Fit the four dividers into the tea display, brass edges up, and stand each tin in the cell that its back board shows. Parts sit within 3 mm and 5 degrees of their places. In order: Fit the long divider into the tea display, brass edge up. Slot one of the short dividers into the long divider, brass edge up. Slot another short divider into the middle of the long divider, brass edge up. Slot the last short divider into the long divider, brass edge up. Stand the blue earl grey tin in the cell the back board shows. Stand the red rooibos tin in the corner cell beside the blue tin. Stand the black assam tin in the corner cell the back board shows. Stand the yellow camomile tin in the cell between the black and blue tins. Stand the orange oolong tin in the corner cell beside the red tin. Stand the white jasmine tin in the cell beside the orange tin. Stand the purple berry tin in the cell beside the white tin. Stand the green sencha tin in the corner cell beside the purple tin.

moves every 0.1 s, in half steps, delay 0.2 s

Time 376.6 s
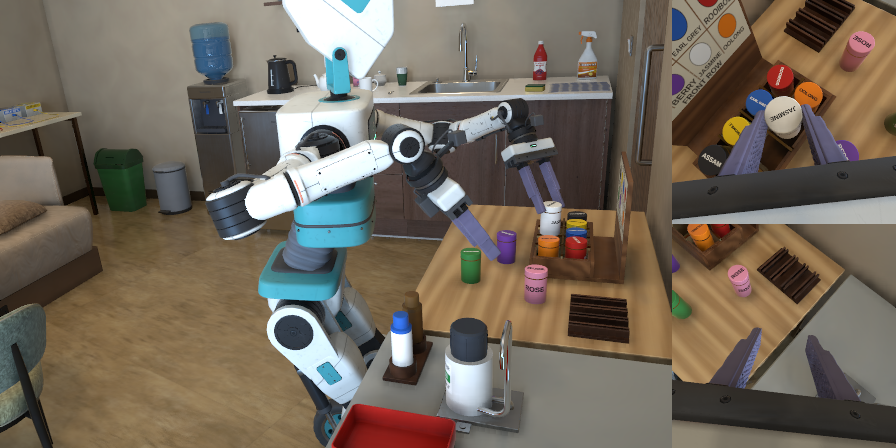C520 R562614508556582513522500402061e453578486 L622631595523582448408500460046e573602692

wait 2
L500522500
L498546499
L498556499498498499500e484536503
L500554500
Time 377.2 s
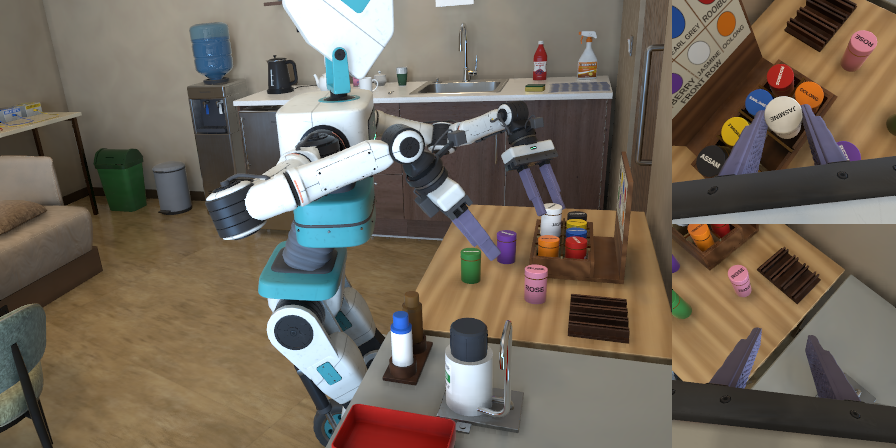C520 R562614508556582513522500402061e453578486 L622632595523582448408500460046e572603692

L500542500501500498500
L499528502
L500514500
L500506500500500500511
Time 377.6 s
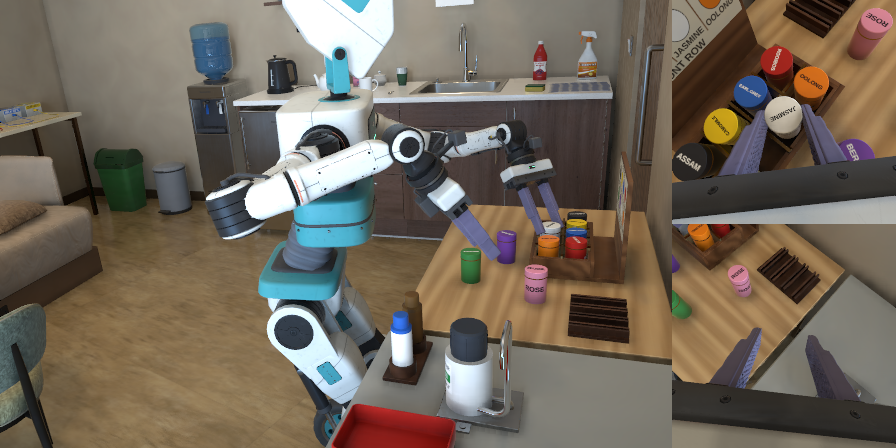C520 R562614508556582513522500402061e453577486 L622644595524582447409500460046e569609692

hold
hold
hold
hold
hold
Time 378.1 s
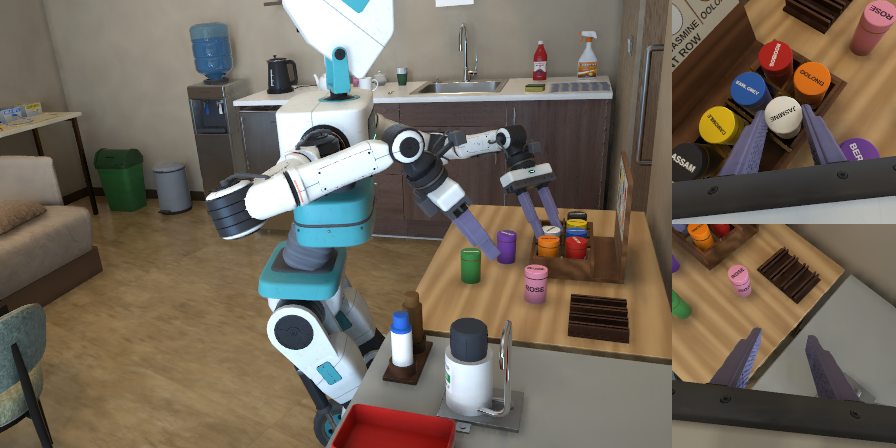C520 R562614508556582513522500402061e453577486 L622646595524582448408501460046e569610692

hold
hold
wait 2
L500474500
L497448501500500500504
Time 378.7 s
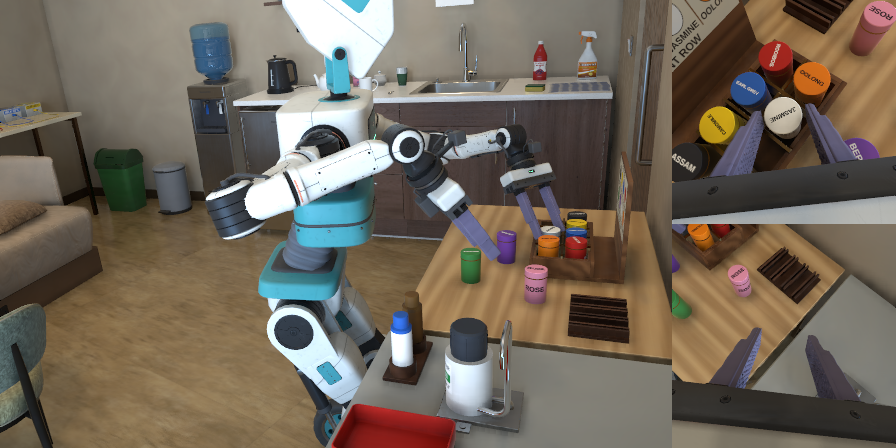C520 R562614508556582513522500402061e453577486 L622646595524582448408501460057e569610693

L491434503500496500500
L480434511499494502509
L461446519501492503500
L441466528502492501506
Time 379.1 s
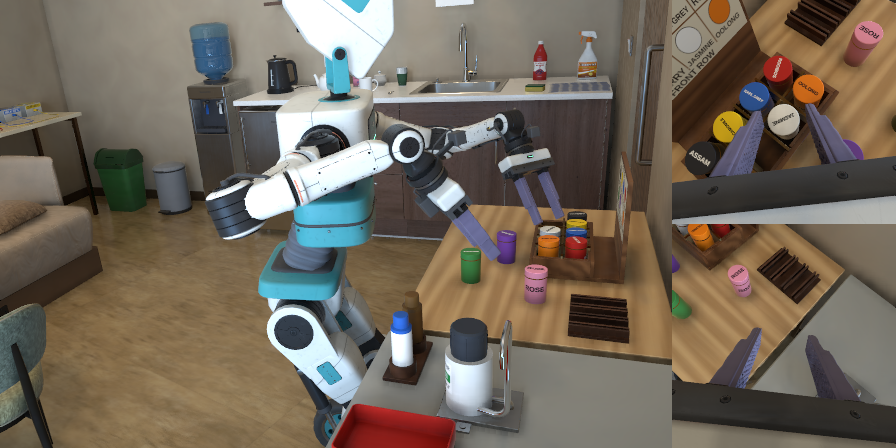C520 R562614508556582513522500402061e453577486 L620634595525582448409501458058e570606693

L425488533500492500500
L417508537499490502500
L420528534501492503500
L429542526501492503500
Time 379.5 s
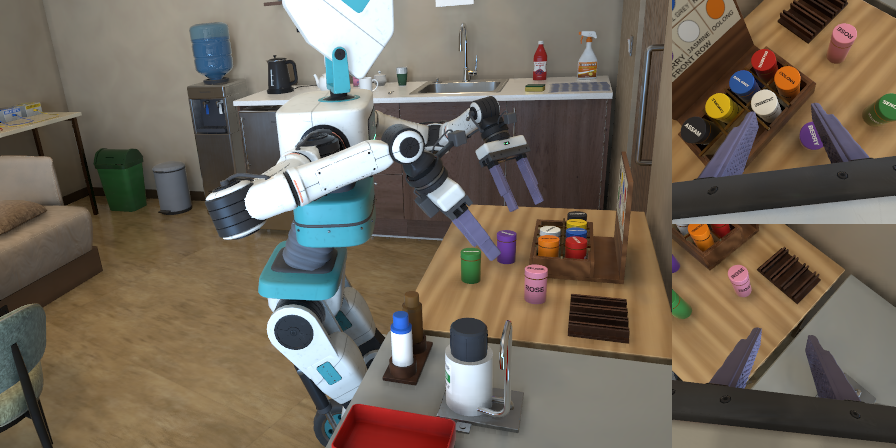C520 R562614508556582513522500402061e453577486 L607628602528582450412500452072e569605700

L452546514499494502500
L475540505500496500500
L492526500
hold
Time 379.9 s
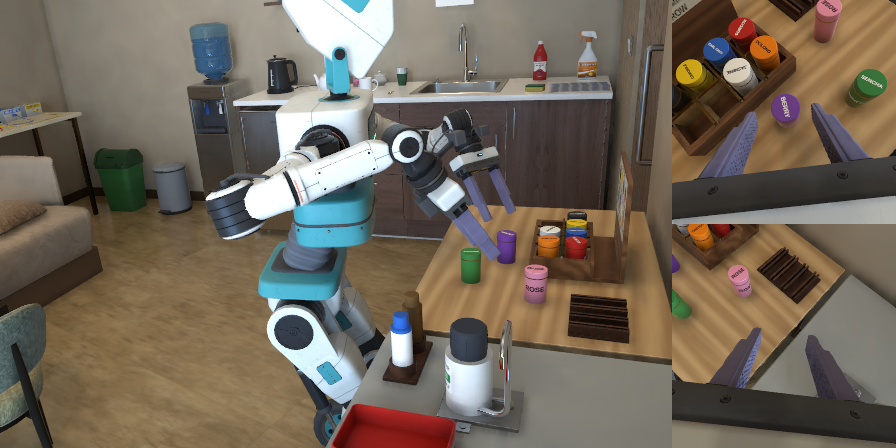C520 R562614508556582513522500402061e453578486 L594637607531582451415500447072e563610708

hold
hold
L509520490
L517540478
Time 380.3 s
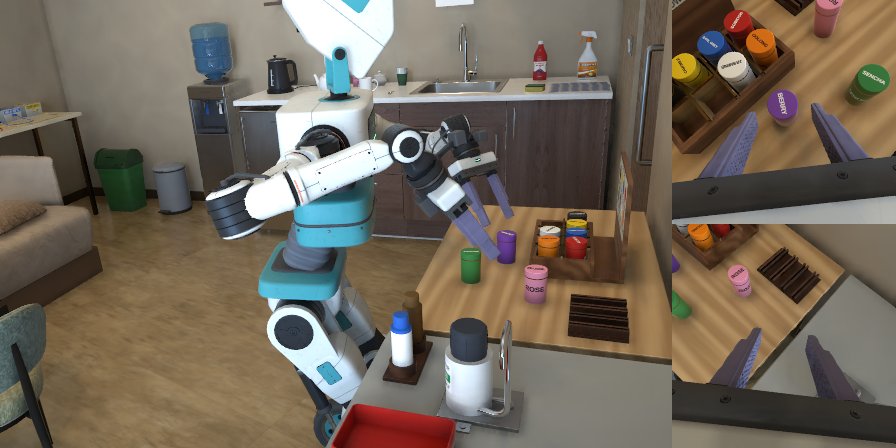C520 R562614508556582513522500402061e453577486 L593639606531582452416500446072e562612708

L517546474
L513540477500500500500
L508524488
hold
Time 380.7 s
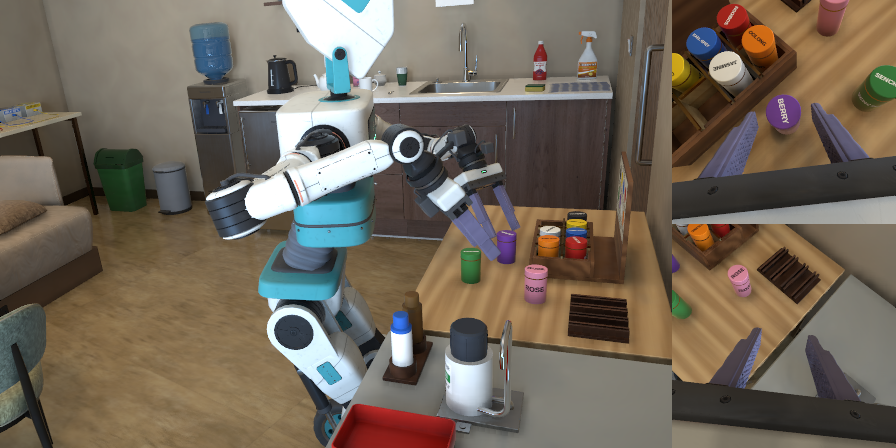C520 R562614508556582513522500402061e453577486 L596647602530582452415500447072e562615705

L500500500
hold
L500500500500500500464
hold
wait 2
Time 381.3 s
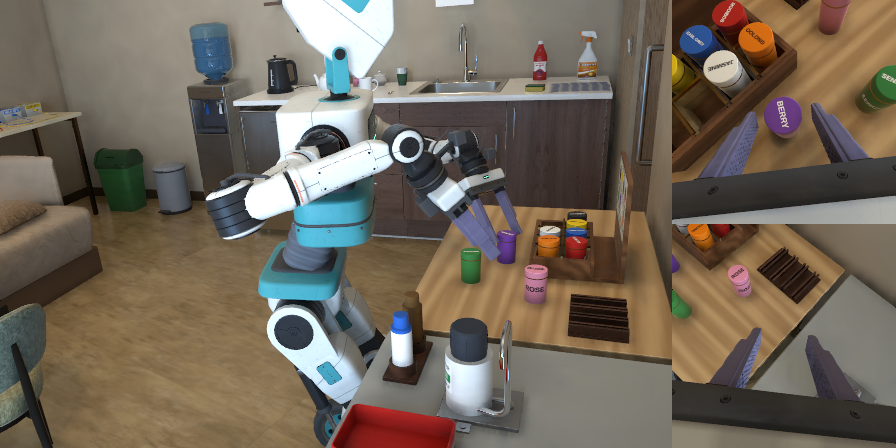C520 R562614508556582513522500402061e453577486 L597649601530582452415500447072e562616703

hold
hold
L499496502500500500490
L499482510500500500490
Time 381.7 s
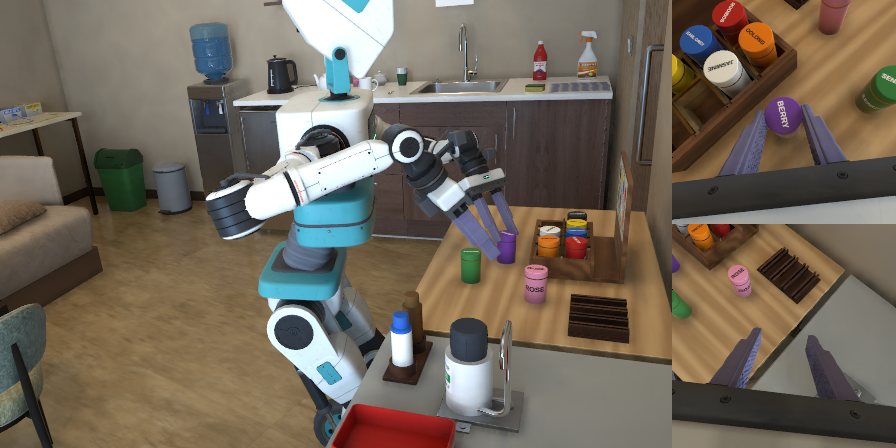C520 R562614508556582513522500402061e453577486 L597649601530582452415500447046e562616703

L500466521500502500500
L510454537500504500500
L524450551500506500500
L546450554500508500500
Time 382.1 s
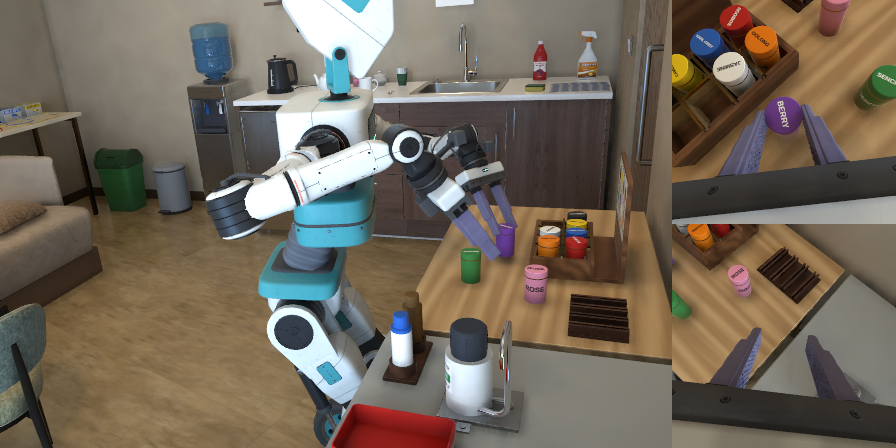C520 R562614508556582513522500402061e453577486 L597644604530582452415500448046e562614705

L565452546500510500500
L579458529500510500500
L586468514500508500500
L581480494500506500500
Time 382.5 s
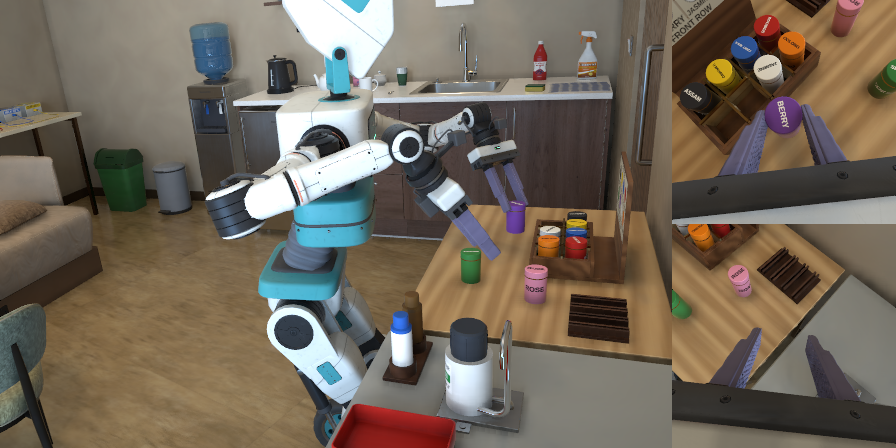C520 R562614508556582513522500402061e452578486 L609633615526582450412500453046e562607713

L570490476501506498500
L549502465
L528508465501502498500
L513508479
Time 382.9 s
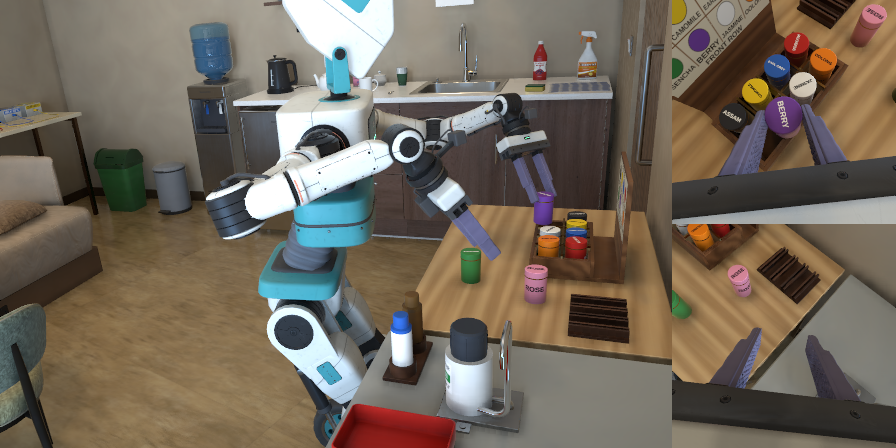C520 R562614508556582513522500402061e453577486 L625629613523583448409499458046e568602705

hold
L500500500
hold
L500504500
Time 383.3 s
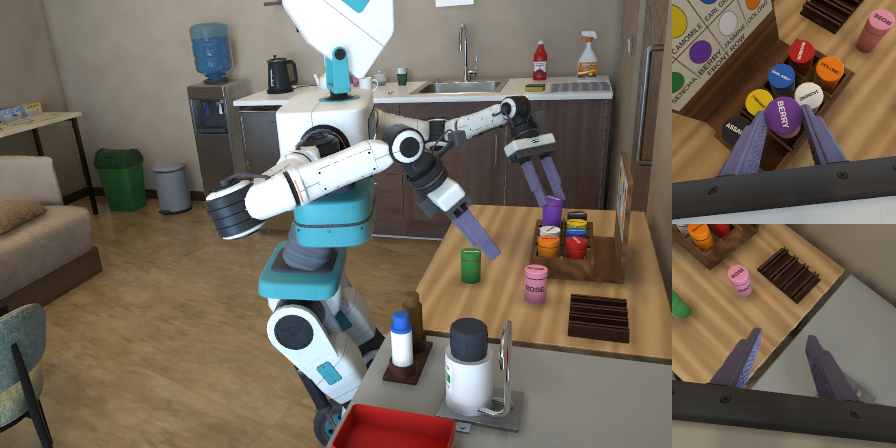C520 R562614508556582513522500402061e453577486 L628630609523583448409500459046e570601700

L498524499
L498546499
L500554500498502499500
L500552500
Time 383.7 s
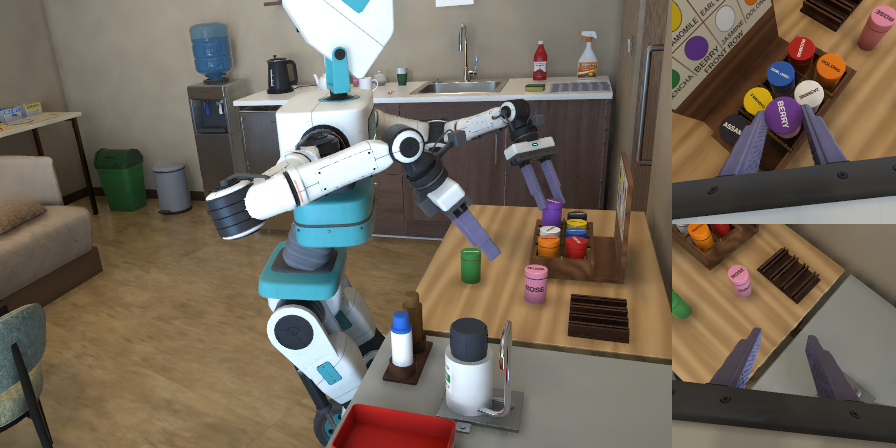C520 R562614508556582513522500402061e453577486 L627634609523583449409500459046e570602700

L500542500
L500530500
L500516500
L500506500500500500511
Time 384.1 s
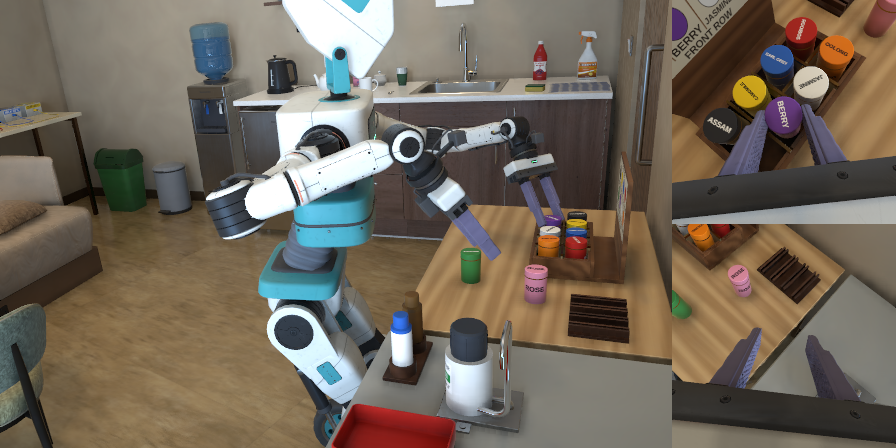C520 R562614508556582513522500402061e453577486 L628644609523582448408500460046e567607701

hold
hold
hold
hold
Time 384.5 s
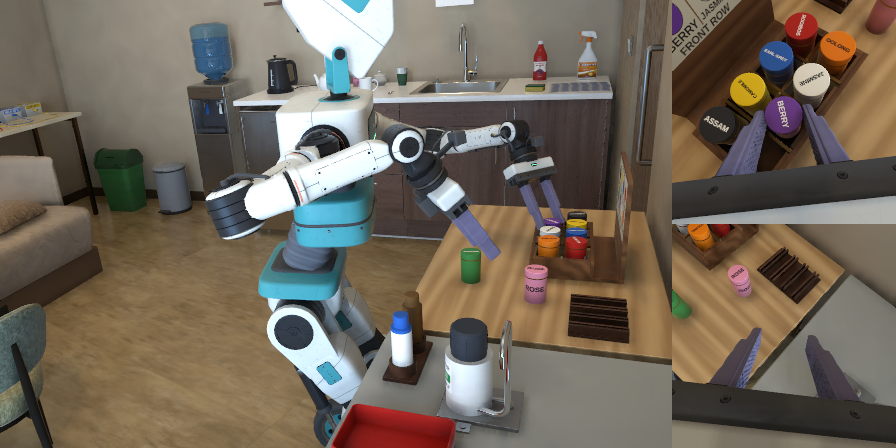C520 R562614508556582513522500402061e453577486 L628646609523582448408500460057e567608701

hold
L498470499
L496438499500500500503
L483420495
L464418487502504501507
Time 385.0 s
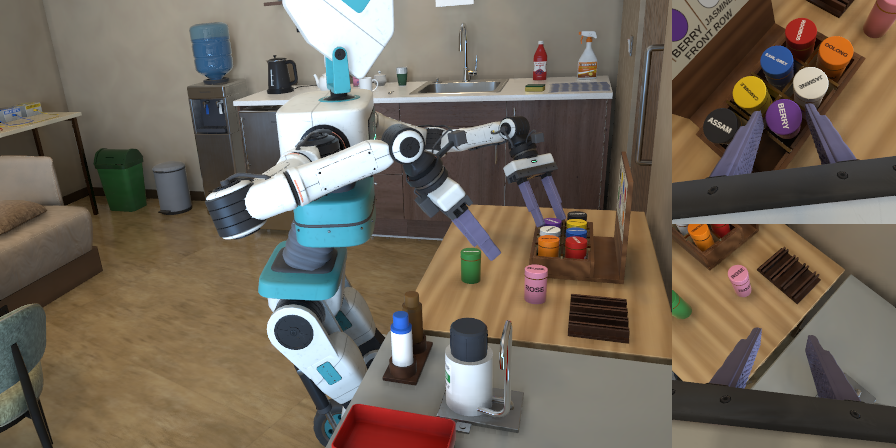C520 R562614508556582513522500402061e453578486 L627641609523582448409500460057e567607701

L440432479
L417454470500504500504
L404478466500506500500e500508494
L399494462499506502503
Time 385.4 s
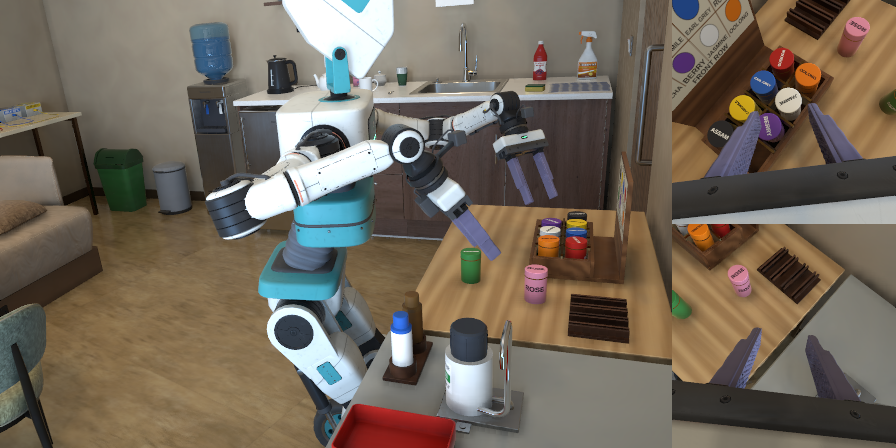C520 R562614508556582513522500402061e453577486 L617625605522582448408500461068e570601701

L397506460499506502500
L399516462
L401526461499506502500
L403532461499506502500
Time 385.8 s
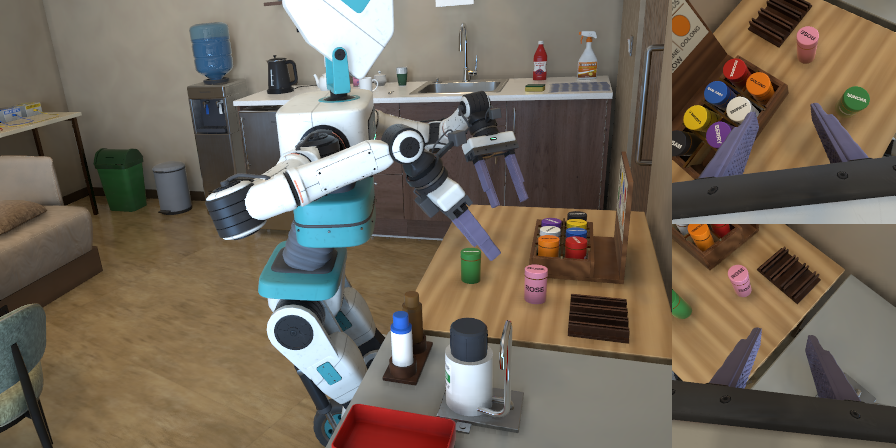C520 R562614508556582513522500402061e453578486 L595625597520582447406500465071e570603699

L408538461500506500500
L418542462
L439544468499504502500
L463538476
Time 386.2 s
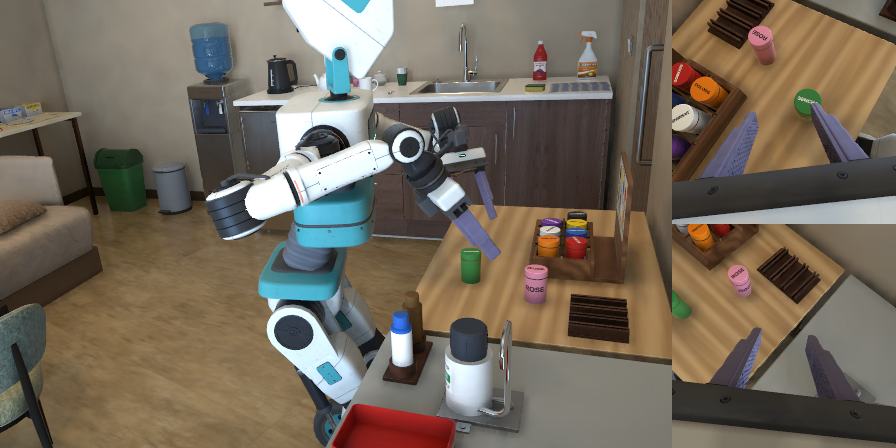C520 R562614508556582513522500402061e453578486 L574632588519582446405501468071e570608693

L483522486
hold
hold
hold
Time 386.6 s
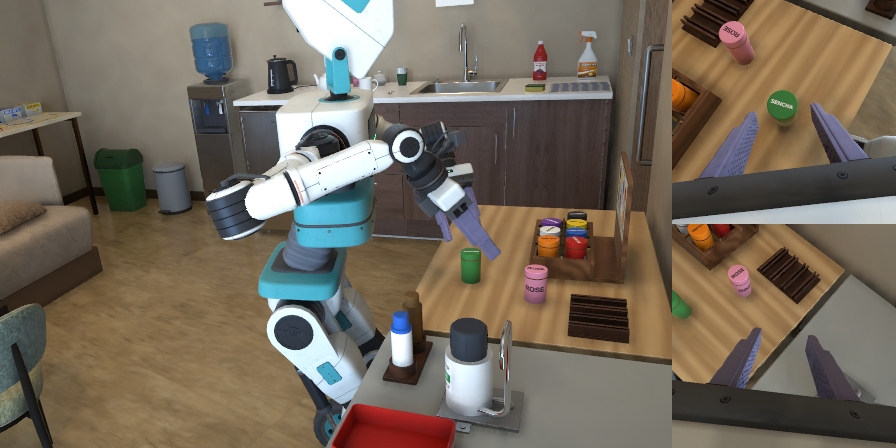C520 R562614508556582513522500402061e453578486 L567639583517582446405500469071e568613688

hold
L508522488
L513542477502502501500
L513546473
L508540473
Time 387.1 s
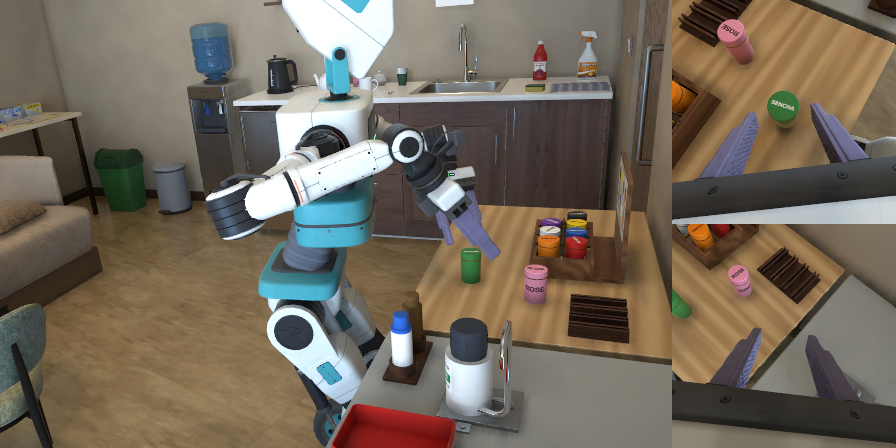C520 R562614508556582513522500402061e453578486 L568642582517582446405500470071e568614687

L505524485
hold
L500500500
hold
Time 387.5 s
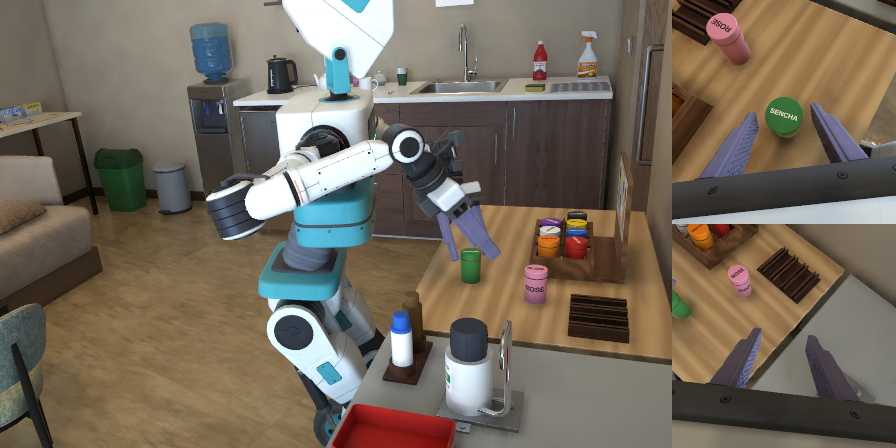C520 R562614508556582513522500402061e453578486 L570649577516583446404500470071e566617684

L500500500500500500465
hold
hold
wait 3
L499498502500500500490
